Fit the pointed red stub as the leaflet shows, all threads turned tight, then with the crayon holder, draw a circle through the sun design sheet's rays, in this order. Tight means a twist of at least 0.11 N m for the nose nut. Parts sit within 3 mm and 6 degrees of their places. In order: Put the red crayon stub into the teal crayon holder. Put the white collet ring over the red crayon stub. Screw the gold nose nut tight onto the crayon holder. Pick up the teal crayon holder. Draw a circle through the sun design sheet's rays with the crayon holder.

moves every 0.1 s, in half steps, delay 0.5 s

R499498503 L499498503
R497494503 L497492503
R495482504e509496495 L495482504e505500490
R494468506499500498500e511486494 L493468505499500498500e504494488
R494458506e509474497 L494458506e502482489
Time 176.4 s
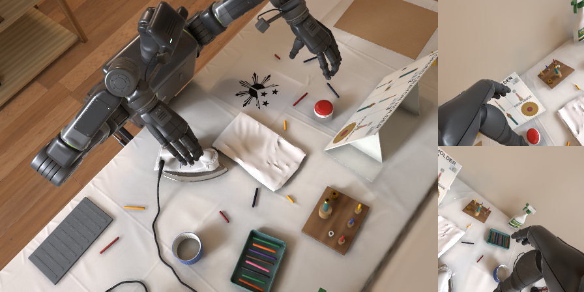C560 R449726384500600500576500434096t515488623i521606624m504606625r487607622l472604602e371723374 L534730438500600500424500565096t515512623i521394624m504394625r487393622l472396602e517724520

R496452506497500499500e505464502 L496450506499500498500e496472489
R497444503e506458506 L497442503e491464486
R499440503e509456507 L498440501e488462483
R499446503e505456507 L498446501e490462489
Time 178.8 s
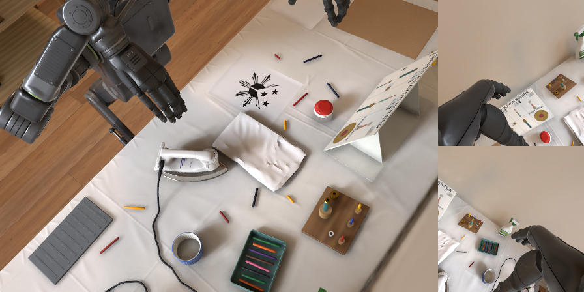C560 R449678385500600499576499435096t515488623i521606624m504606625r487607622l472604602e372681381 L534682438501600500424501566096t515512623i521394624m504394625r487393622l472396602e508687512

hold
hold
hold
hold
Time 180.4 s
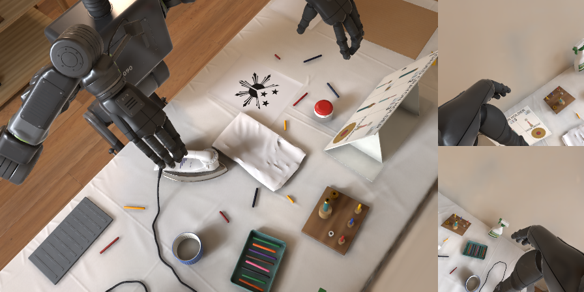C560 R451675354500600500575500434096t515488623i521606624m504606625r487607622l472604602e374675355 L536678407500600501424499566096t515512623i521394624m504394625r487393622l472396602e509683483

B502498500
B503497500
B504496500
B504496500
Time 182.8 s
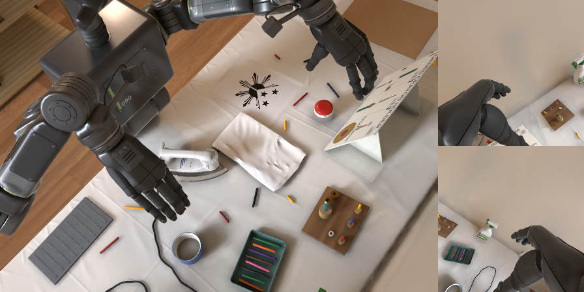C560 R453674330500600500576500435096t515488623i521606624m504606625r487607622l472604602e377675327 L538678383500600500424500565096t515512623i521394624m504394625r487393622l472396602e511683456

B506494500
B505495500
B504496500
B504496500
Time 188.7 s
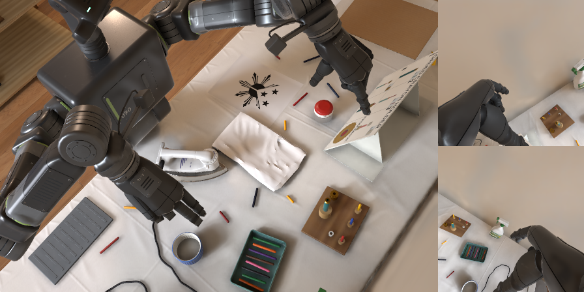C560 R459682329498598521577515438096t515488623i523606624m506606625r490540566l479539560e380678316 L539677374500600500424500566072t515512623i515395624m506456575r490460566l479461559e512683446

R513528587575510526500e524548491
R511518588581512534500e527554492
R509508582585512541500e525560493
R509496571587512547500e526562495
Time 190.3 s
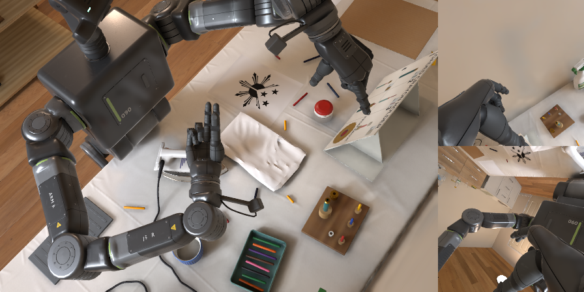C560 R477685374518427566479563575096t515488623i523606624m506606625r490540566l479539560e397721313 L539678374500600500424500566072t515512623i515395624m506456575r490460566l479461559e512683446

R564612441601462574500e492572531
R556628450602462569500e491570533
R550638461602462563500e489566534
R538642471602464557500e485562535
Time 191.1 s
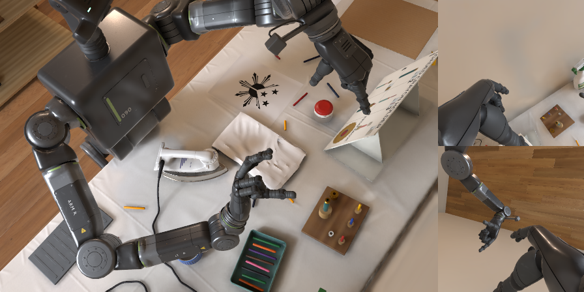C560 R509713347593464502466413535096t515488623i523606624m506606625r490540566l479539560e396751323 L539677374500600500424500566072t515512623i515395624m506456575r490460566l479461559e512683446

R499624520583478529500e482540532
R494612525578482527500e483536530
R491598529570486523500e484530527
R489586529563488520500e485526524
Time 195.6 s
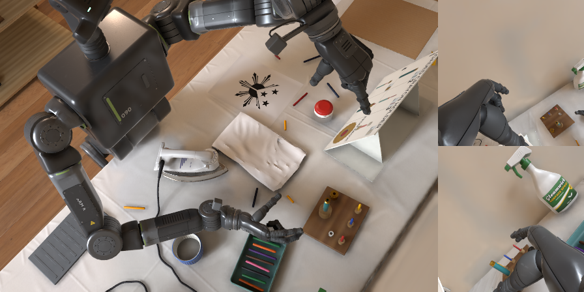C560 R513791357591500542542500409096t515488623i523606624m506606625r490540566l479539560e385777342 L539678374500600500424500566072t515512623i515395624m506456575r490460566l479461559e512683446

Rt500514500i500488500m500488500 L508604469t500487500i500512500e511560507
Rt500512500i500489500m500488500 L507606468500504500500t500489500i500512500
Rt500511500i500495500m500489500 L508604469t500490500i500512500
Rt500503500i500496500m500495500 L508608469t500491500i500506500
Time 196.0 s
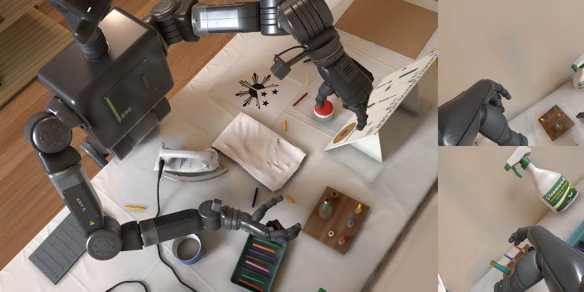C560 R512791357590500543543501410078t515500624i524590626m506594625r490540566l479539560e385777342 L541692370500600500425500566052t515501625i515412625m506456575r490460566l479461559e515693446

Rt500502500m500497500 L508606469497502499500t500491500i500506500
L508606469499504498500t500490500
Rt500508499i499495499m500495499r500500498l500500499 L508606469500504500500t500497499i500506499r500500499
Rt500501500i500499500m500499500r501500500l500501500 L509606467t501487497i502515496m500500497r500500498l500499498
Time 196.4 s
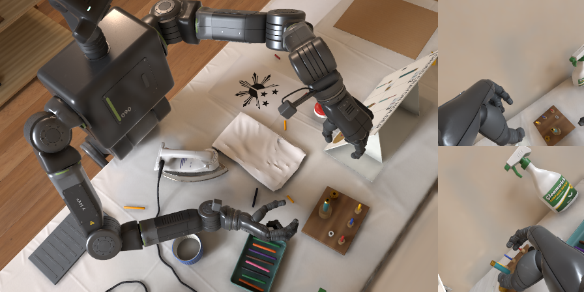C560 R512791357590500543543501410048t515515624i524576626m506579625r490540566l479539560e385777342 L543714363500600501427500568031t515487625i515426626m506456575r490460566l479461559e518706447

Rt500501500i500501500 L509608467498502501500t500497500i499500500m500501500r500499500l501500500e489546487
Rr500500501l500500501 L510606469499504498500t500494499i500504499m500500499r500499500e488542485
L509604471t499502502i499492502m500500501r500500501l500500501e485542482
L508602469t499502501e477542478
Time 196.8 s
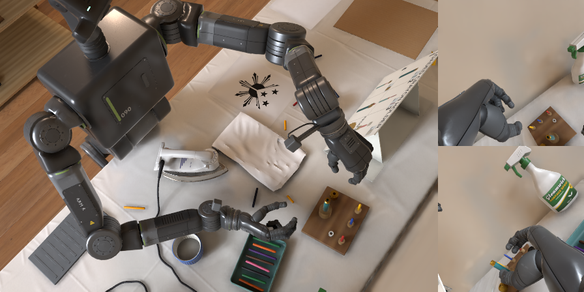C560 R512791357590500543543501410039t515519624i524572626m506573625r490540566l479539560e385777342 L545736357500600500428500569016t515476625i515435626m506456574r490460566l479461559e517718446

L508606469497502499500m500500501
L507606472497504499500t500501500
L505604479
L504594488
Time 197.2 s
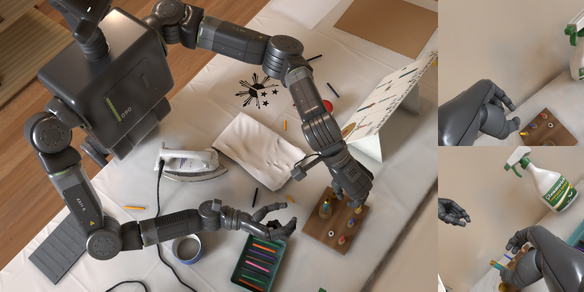C560 R512791357590500543543501410035t515522624i524572625m506572625r490540566l479539560e385777342 L548758350500600501430499571006t516469624i516441625m506457574r490459566l479461559e515727443

L501576496
L500554500
L498526501
L498508501500500500500
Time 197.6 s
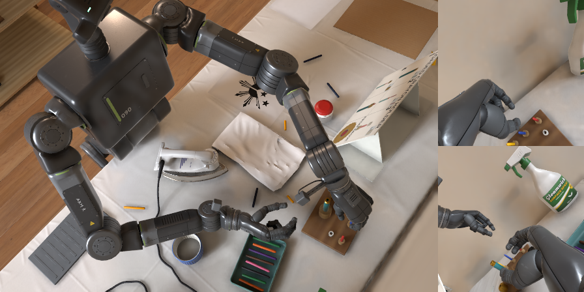C560 R512791357590500543543501410035t515522624i524572625m506572625r490540566l478539560e385777342 L550780344500600500431500572010t515471625i516437626m506456574r490460566l478461559e510736438

hold
hold
hold
hold
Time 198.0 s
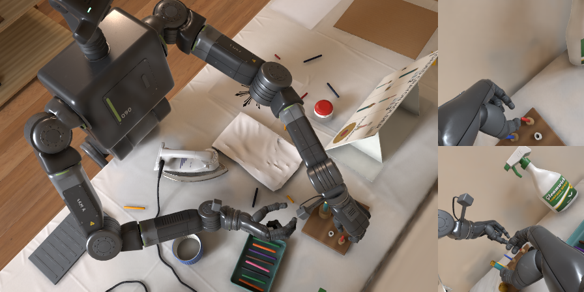C560 R512791357590500543543501410035t515522624i524572625m506572625r490540566l478539560e385777342 L551797342500600500431500573010t515471625i515436626m506456574r490460566l478461559e506742434

hold
L497494503
hold
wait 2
L498508505
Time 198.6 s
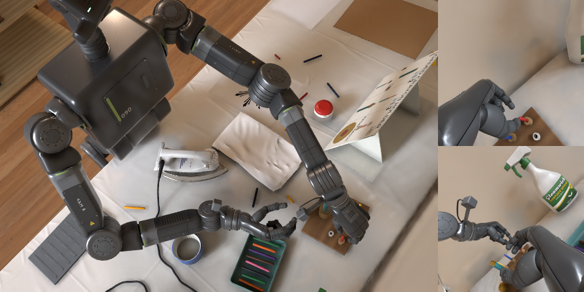C560 R512791357590500543543501410035t515522624i524572625m506572625r490540566l478539560e385777342 L550798342500600500431500573010t515471625i515436626m506456574r490460566l478461559e505743434

L497520510
L497528510
L498528505
L498528501
L498524501
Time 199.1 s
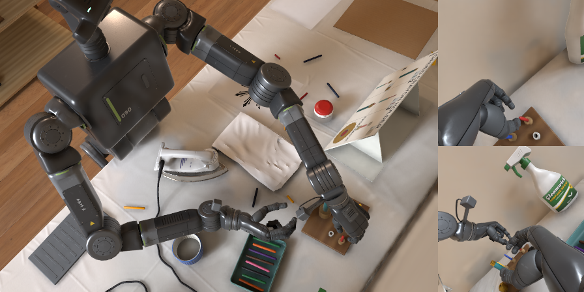C560 R512791357590500543543501410035t515522624i524572625m506572625r490540566l478539560e385777342 L550797342500600500431500573010t515471625i515436626m506456574r490460566l478461559e506743434

L498514501
hold
hold
Lt500496500i500503500
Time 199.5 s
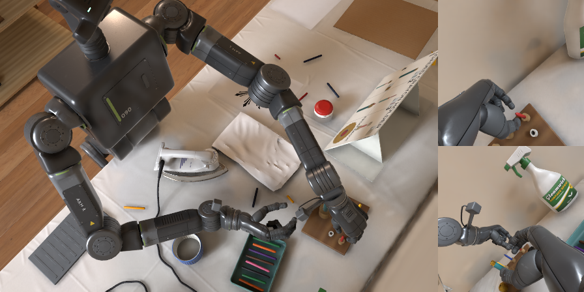C560 R512791357590500543543501410035t515522624i524572625m506572625r490540566l478539560e385777342 L550803344500600500431500573010t515471625i515436626m506456574r490460566l478461559e505745435

Lt500494500i500505500
Li500506500
Lt500495500i501506500
Lt500495500i501506500
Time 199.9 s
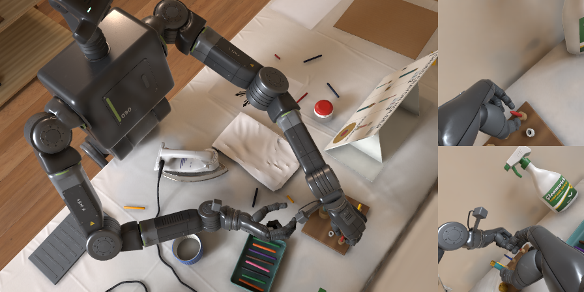C560 R512791357590500543543501410035t515522624i524572625m506572625r490540566l478539560e385777342 L550806344500600500431500573010t515471625i515436626m506456574r490460566l478461559e504746434

Lt500495500i501506500
Lt500498499i500503499
Lt501496498i501506498m500500498r500500498l501500499
Li501505497m500500497r500500497l501500497
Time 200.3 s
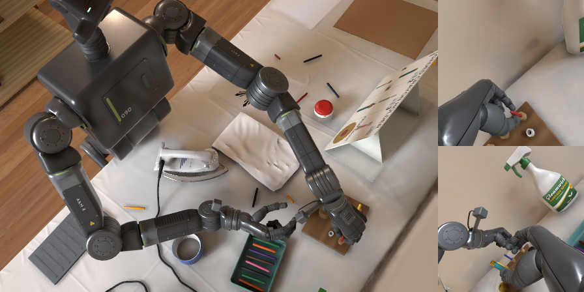C560 R512791357590500543543501410035t515522624i524572625m506572625r490540566l478539560e385777342 L550806344500600500431500573002t515465625i516441626m506456574r490460566l478461559e504746434

Lm500500497
Li500502498m500500497r500500497
Lm500500497r500499498l500499498
hold
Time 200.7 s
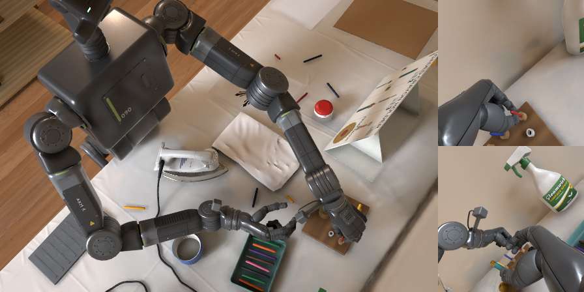C560 R512791357590500543543501410035t515522624i524572625m506572625r490540566l478539560e385777342 L550806344500600500431500573000t515464625i516445626m506456574r490460566l478461559e504746434

hold
L498486501
L498474501
L498464501e513482506
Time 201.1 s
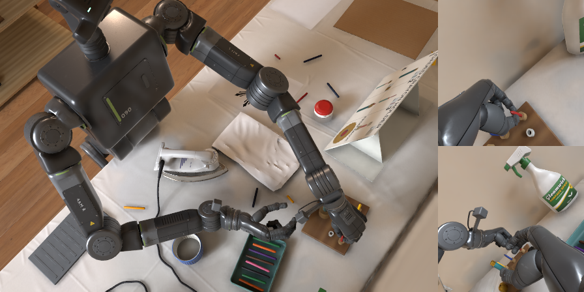C560 R512791357590500543543501410035t515522624i524572625m506572625r490540566l478539560e385777342 L550806344500600500431500573000t515464624i516445625m506456570r490460562l479461556e504746434

L499460503
L499442503
L498418501
L498398501
L498392505500504500500
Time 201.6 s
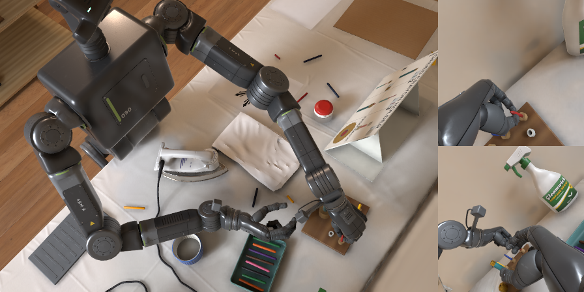C560 R512791357590500543543501410035t515522624i524572625m506572625r490540566l478539560e385777342 L550804343500600500431500573000t515464624i516445625m506456569r490459562l479460555e504746434

L492414520500520500500
L488444536500540500500
L482474551501556502500
L480490556501564502500e524504566
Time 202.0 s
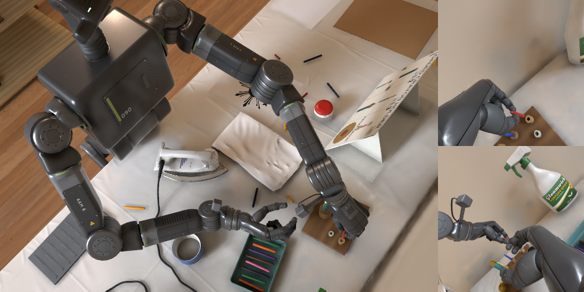C560 R512791357590500543543501410035t515522624i524572625m506572625r490540566l478539560e385777342 L550793344500600500431500573000t515464624i516445625m506456569r490459562l479460555e508741436

L477500559500568500500e521506563
L477502559500568500500
L478502557501564502500
L480502550501558502500
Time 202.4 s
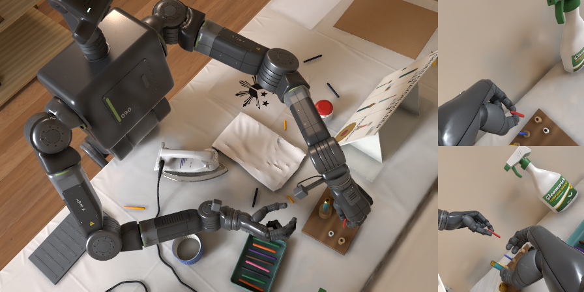C560 R512791357590500543543501410035t515522624i524572625m506572625r490540566l478539560e385777342 L549776347500600500441500581000t515464624i516445625m506456569r490459562l479460555e513736442

L485512535501542502500
L490518521498524501500
L495514510500510500500
hold
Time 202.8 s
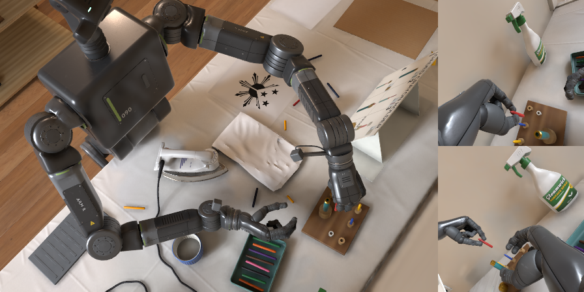C560 R512791357590500543543501410035t515522624i524572625m506572625r490540566l478539560e385777342 L544775358501600500483500598000t515464624i516445625m506456569r490459562l479460555e517737455

L497498499
hold
hold
hold
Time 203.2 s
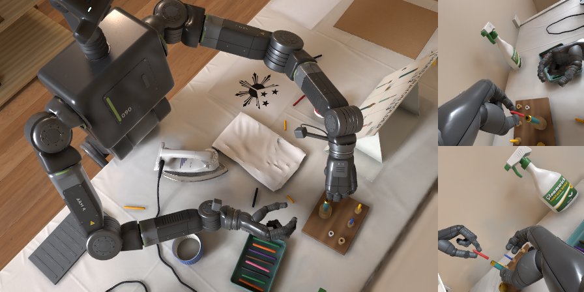C560 R512791357590500543543501410035t515522624i524572625m506572625r490540566l478539560e385777342 L542777366500600500513500599000t515464624i516445625m506456569r490459562l479460555e517739459

Lt500495499m500500499r500500499
L499502503
L497506503
L497506503
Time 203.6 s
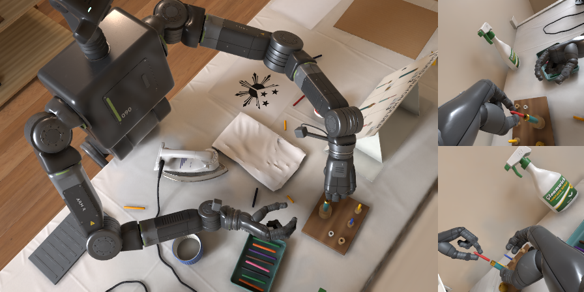C560 R512791357590500543543501410035t515522624i524572625m506572625r490540566l478539560e385777342 L541778366500600500514500599000t515464624i516445625m506456569r490459562l479460555e517739460

L496504501
L498502501
L498502501
L498502501
hold
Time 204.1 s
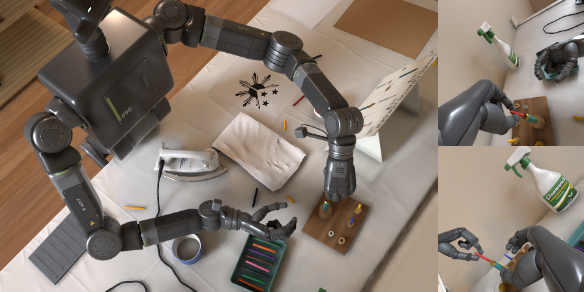C560 R512791357590500543543501410035t515522624i524572625m506572625r490540566l478539560e385777342 L541779366500600500514500599000t515463624i516444625m506456568r490459561l479460555e517740460

L497502499
L497504499503500501500
L497508499504500501500
L497508499506500500500
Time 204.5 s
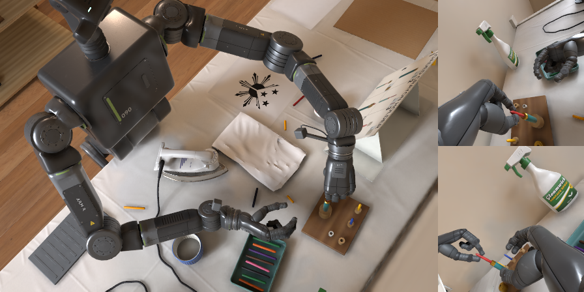C560 R512791357590500543543501410035t515522624i524572625m506572625r490540566l478539560e385777342 L541780366500600500514500599000t515463624i516444625m506456568r490459561l479460555e517740460

L497508499
L497508497
L497510499502500499500
L498510501
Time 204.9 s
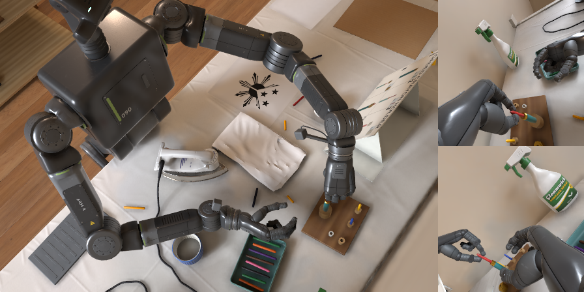C560 R512791357590500543543501410035t515522624i524572625m506572625r490540566l478539560e385777342 L541781366500600501514499599000t515463624i516444625m506456568r490459561l479460555e516741460

L498510501
L498506501
hold
hold
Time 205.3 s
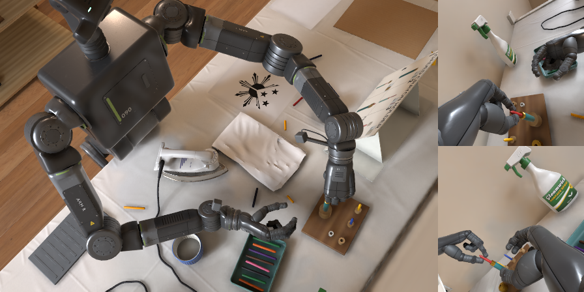C560 R512791357590500543543501410035t515522624i524572625m506572625r490540566l478539560e385777342 L541784366500600503514497599000t515463624i516444625m506456568r490459561l479460555e516741458

Lt500497499i501503499
Lt500499500i500501500
Lt500501500i500499500
Lt500502500i499498500
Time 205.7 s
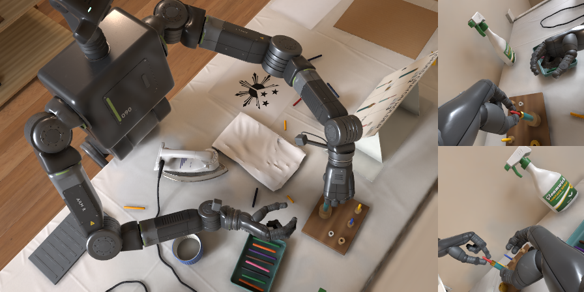C560 R512791357590500543543501410035t515522624i524572625m506572625r490540566l478539560e385777342 L541786366500600504514496599000t515463624i516444625m506456568r490459561l479460555e516742457

Lt500502500i500498500
Lt500503500i499497500
Lt500506500i499493500m500500502r500500501l500500501
Lt500506500i499493500r500500502l500500502
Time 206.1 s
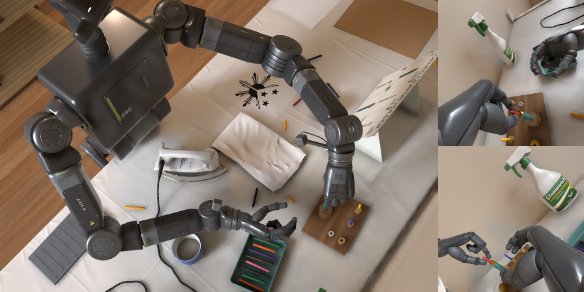C560 R512791357590500543543501410035t515522624i524572625m506572625r490540566l478539560e385777342 L541786366500600504514496599000t515464624i516444626m506456568r490459561l479460555e516742457

Lm500500502r500500503
Li500497500m500500502l500500502
Lm500500502r500500502l500500502
Lm500500502r500500502
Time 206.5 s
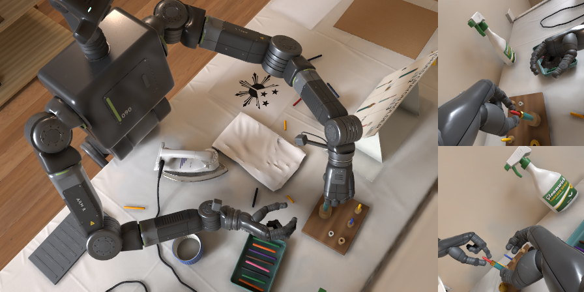C560 R512791357590500543543501410035t515522624i524572625m506572625r490540566l478539560e385777342 L541786366500600504514496599003t515466625i516442626m506456568r490459561l479460555e516742457

L498490501m500500502
L498470501l500501501
L497450499496498499500m500500502
L501444496482488498500
L504454492468476499500
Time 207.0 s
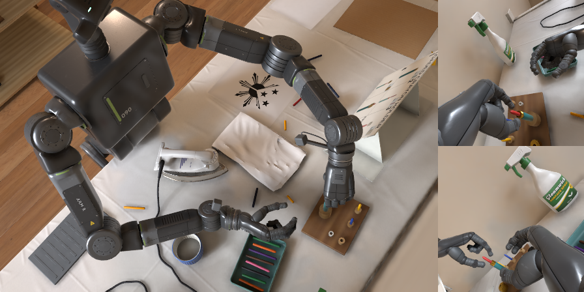C560 R512791357590500543543501410035t515522624i524572625m506572625r490540566l478539560e385777342 L541786366500600504514496599011t515472624i515435625m506456572r491459564l478460558e516742457

L509470488454466497500e499528566
L508482486448462498500
L506488487451466499500
L502492489459470498500
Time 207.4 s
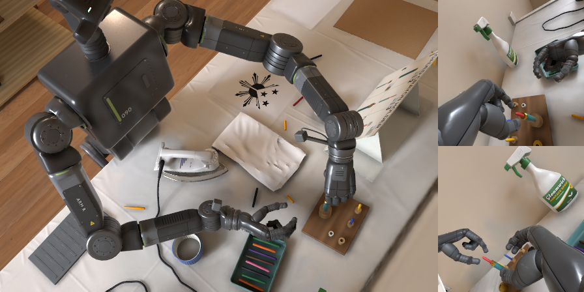C560 R512791357590500543543501410035t515522624i524572625m506572625r490540566l478539560e385777342 L541780366500600502513498599012t515472624i515435626m506456574r491459565l478461559e516740458

L501492491468478499500
L500494494478486499500
L499496496489492498500
hold
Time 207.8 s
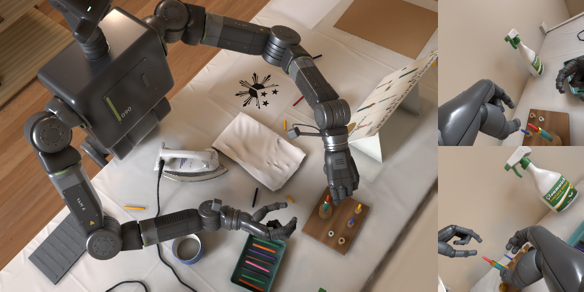C560 R512791357590500543543501410035t515522624i524572625m506572625r490540566l478539560e385777342 L544774362506596472490528595012t515472624i515435626m506456574r491459565l478461559e516744470

L497498499
hold
hold
hold
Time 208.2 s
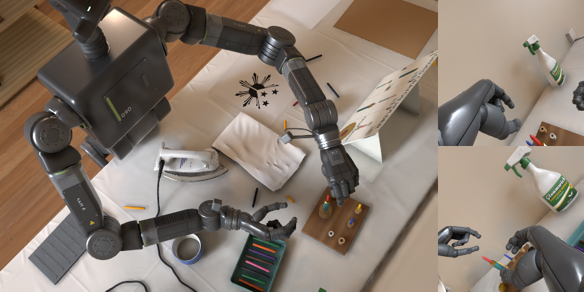C560 R512791357590500543543501410035t515522624i524572625m506572625r490540566l478539560e385777342 L545773360512589455478547586012t515472624i515435626m506456574r491459565l478461559e513751476

hold
L496498499
hold
hold
L498498501
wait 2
Lt508497500i499493501m500500502r500500501
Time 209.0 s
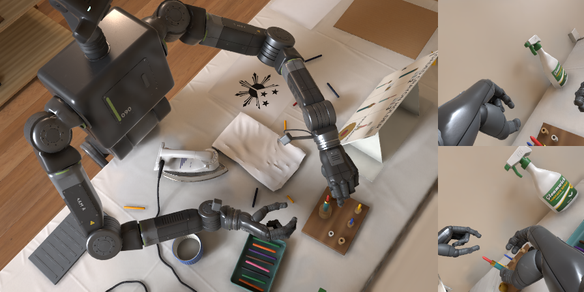C560 R512791357590500543543501410035t515522624i524572625m506572625r490540566l478539560e385777342 L545773360513588454478547585012t515472624i515435626m506456574r491459565l478461559e512752476

Lt533482495i499469499m499498519r500502509l501501503
Lt548464482i503444489m496464548r497488539l499498522
Lt542448466i507438476m496411538r494442553l490468543
Lt514443456i510458477m499396505r491399523l481427530
Lt491456465i509479484r495413496l483421503
Lt489477481i506491492l488449483
Lt491492494i503494494m501492493l498482486
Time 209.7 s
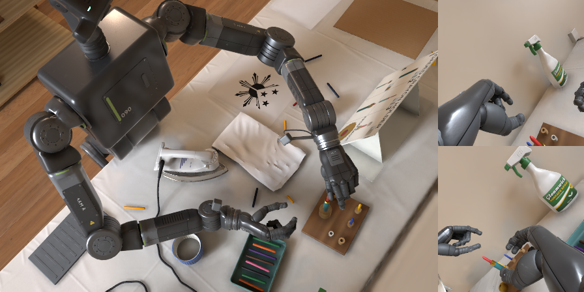C560 R512791357590500543543501410035t515522624i524572625m506572625r490540566l478539560e385777342 L545773360513588454478547585012t536463623i514415626m506456587r491461572l479462561e512752476

Lt496498500r500493493l500495494
L497516499t497499500
L498540501i500499499
L498568501501500502500m500500499
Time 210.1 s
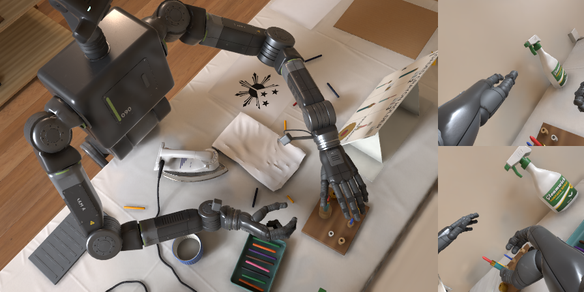C560 R512791357590500543543501410035t515522624i524572625m506572625r490540566l478539560e385777342 L545773360513588454478547585029t562400577i525362602m504351606r482365607l461387595e512752476

L500584500
L498586501m500500499
L496576501
L498558501
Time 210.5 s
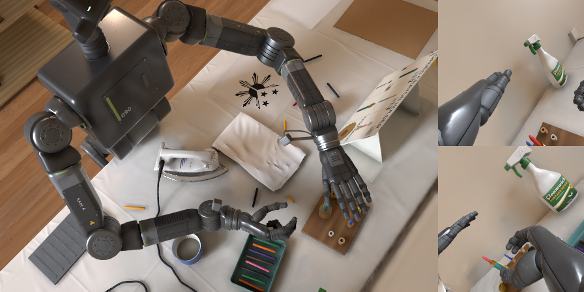C560 R512791357590500543543501410035t515522624i524572625m506572625r490540566l478539560e385777342 L545775359513588454478547585030t556396575i527357597m504346602r482356598l460378585e512753476

L497548499
L497530499
hold
hold
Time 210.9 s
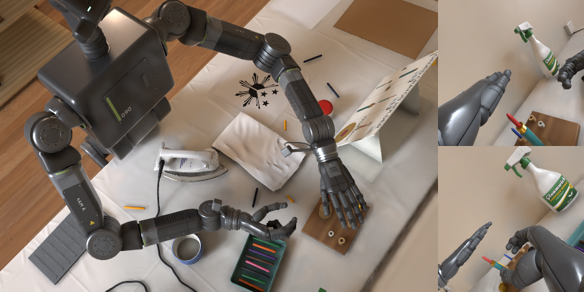C560 R512791357590500543543501410035t515522624i524572625m506572625r490540566l478539560e385777342 L545791359512588455477547585030t555396574i527356597m504347602r482355598l460378585e509758475

hold
L498500501
L498504501
L498508501
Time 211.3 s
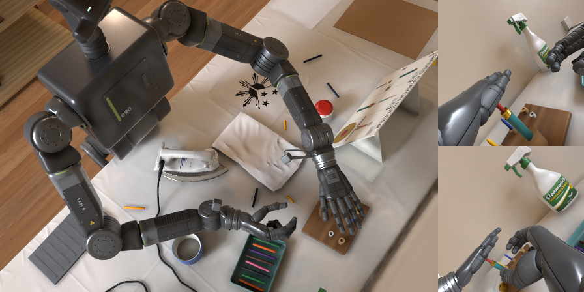C560 R512791357590500543543501410035t515522624i524572625m506572625r490540566l478539560e385777342 L545800359512588454477547585030t555396574i527356597m504347601r482355598l460378585e507760474

L498510501
L498510501
L498514501
L498518501t499500500
L497522503
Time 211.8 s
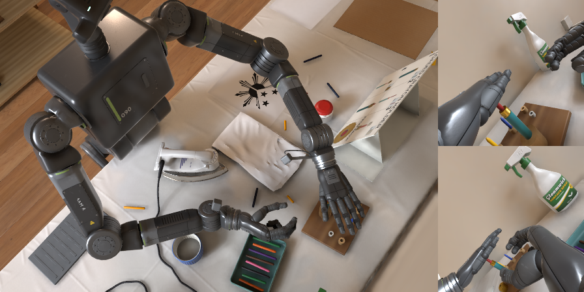C560 R512791357590500543543501410035t515522624i524572625m506572625r490540566l478539560e385777342 L545801359512588454477547585030t555396574i527356597m504347601r482355598l460378585e507761474

L497528503t499499500
L498498501500500500500t501500500
hold
hold
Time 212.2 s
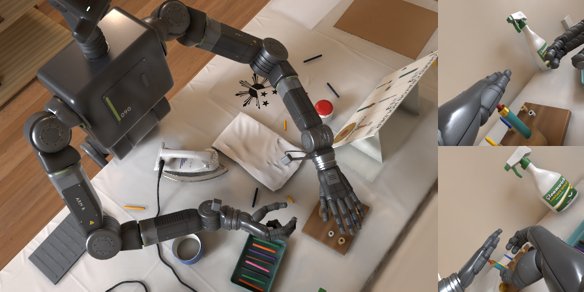C560 R512791357590500543543501410035t515522624i524572625m506572625r490540566l478539560e385777342 L545802359512588454477547585030t555396574i527356597m504347601r482355598l460378585e507761474

hold
hold
hold
L494464502
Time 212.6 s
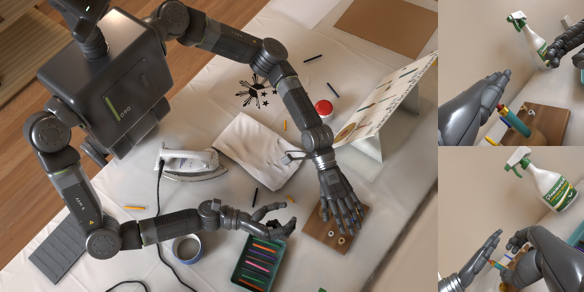C560 R512791357590500543543501410035t515522624i524572625m506572625r490540566l478539560e385777342 L545802360512589455477547585030t555396574i527356597m504347601r482355598l460378585e507761473

L494430502502502499500
L497406503
L494412506504500501500
L492426507514500503500
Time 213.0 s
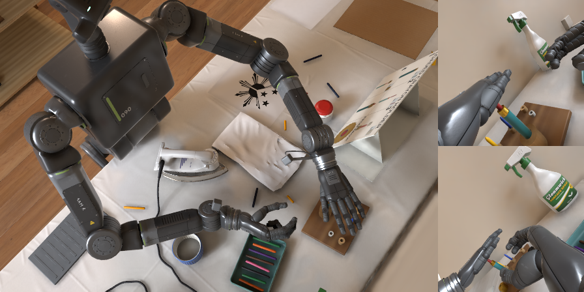C560 R512791357590500543543501410035t515522624i524572625m506572625r490540566l478539560e385777342 L545802359512588454477547585030t556396574i527356597m504347601r482355598l460378585e507761474

L492442507528500507500
L492452507535500509500
L491458510537500508500
L490456512537500508500
